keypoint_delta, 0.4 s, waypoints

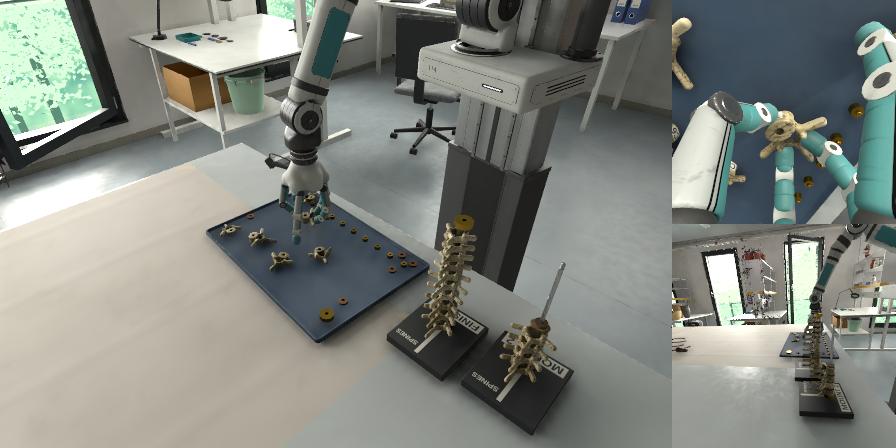R -78 586 848, 0 100 0, 100 0 9, 30, tips 0 -22 145, 89 -29 145, 14 19 146, -13 19 146, -90 -29 145. Base. Camera 626, -1 59 81, 100 2 0

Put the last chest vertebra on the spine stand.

R570405418516499512485499488t500516492i500500500m492489493r508488493l500500500 B500500500
